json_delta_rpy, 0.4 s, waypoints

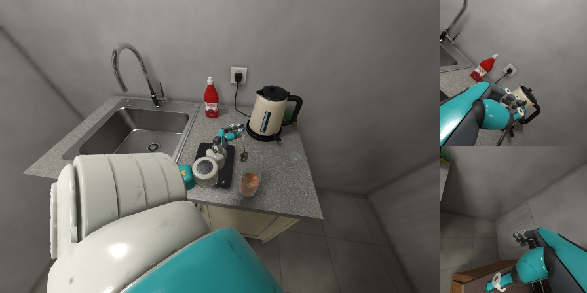R 358 -212 417, 0 0 -100, 100 -7 0, 63, tips 10 -8 81, 14 69 82, 3 70 83, -8 70 80, -19 69 68. L 297 276 260, 97 -20 16, -22 -97 12, 0, tips 11 -26 81, 14 -35 83, 3 -33 83, -7 -31 79, -17 -30 72. Head 54 49. Camera 66 63 542, 38 52 -76, 80 -59 0

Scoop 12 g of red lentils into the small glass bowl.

{"right": {"position": {"x": 0.3, "y": -0.6, "z": -0.1}}, "left": {"position": {"x": 8.6, "y": -34.8, "z": -24.5}, "rotation": {"roll": 1.0, "pitch": 0.0, "yaw": -3.5}, "thumb": {"thumb_x": 0.3, "thumb_y": -10.1, "thumb_z": -4.0}, "index": {"index_x": -0.8, "index_y": 6.7, "index_z": -2.8}, "middle": {"middle_x": -0.1, "middle_y": 4.0, "middle_z": -2.0}, "ring": {"ring_x": 0.1, "ring_y": 0.8, "ring_z": -0.4}, "little": {"little_x": 0.1, "little_y": 0.0, "little_z": 0.0}}, "head": {"pan": -0.1, "tilt": 0.0}}
